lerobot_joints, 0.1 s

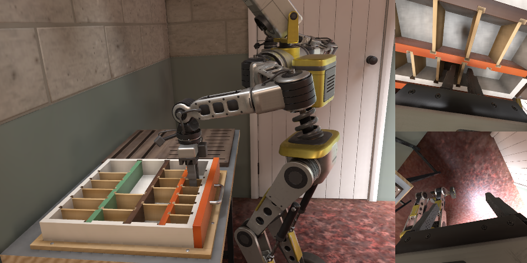R joints 92 97 -65 126 106 -111 32, 270 -395 211, 0 0 -100, 0 -100 0, 110. L joints 90 138 -103 125 83 -82 14, 108 510 32, -4 -2 -100, 43 -90 0, 26. Torso joints 386. Base. Camera -431 1212 455, 57 -77 -30, -82 -58 -6
{"right_j1.pos": 91.9, "right_j2.pos": 96.6, "right_j3.pos": -65.5, "right_j4.pos": 125.6, "right_j5.pos": 106.0, "right_j6.pos": -111.3, "right_j7.pos": 32.1, "right_grip.pos": 100, "left_j1.pos": 90.1, "left_j2.pos": 137.6, "left_j3.pos": -103.2, "left_j4.pos": 125.2, "left_j5.pos": 82.8, "left_j6.pos": -81.8, "left_j7.pos": 13.6, "left_grip.pos": 24, "t1.pos": 385.8, "forward.pos": 0.0, "left.pos": 0.0, "turn_left.pos": 0.0}

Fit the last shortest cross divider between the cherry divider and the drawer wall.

{"right_j1.pos": 91.9, "right_j2.pos": 96.6, "right_j3.pos": -65.5, "right_j4.pos": 125.6, "right_j5.pos": 106.0, "right_j6.pos": -111.3, "right_j7.pos": 32.1, "right_grip.pos": 100, "left_j1.pos": 89.2, "left_j2.pos": 138.0, "left_j3.pos": -99.2, "left_j4.pos": 126.0, "left_j5.pos": 85.3, "left_j6.pos": -84.3, "left_j7.pos": 13.6, "left_grip.pos": 24, "t1.pos": 385.9, "forward.pos": 0.0, "left.pos": 0.0, "turn_left.pos": 0.0}
